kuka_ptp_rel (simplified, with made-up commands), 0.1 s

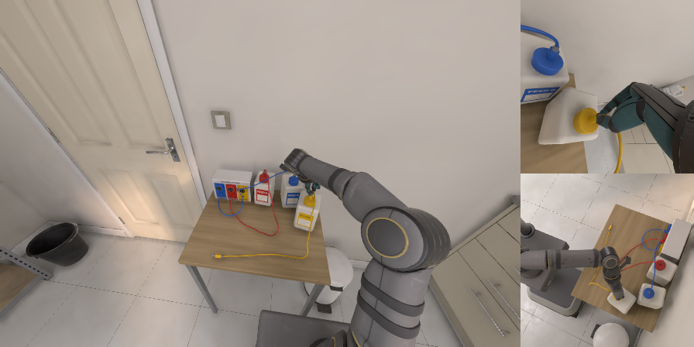R joints 22 29 49 88 119 -75 -90, 540 30 211, -6 -6 -100, 64 -77 1, 0, tips 13 31 104, 14 46 105, 5 38 53. Torso joints 515. Base. Camera 23 170 699, 78 10 -62, 13 -99 0

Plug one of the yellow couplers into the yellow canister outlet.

; hold
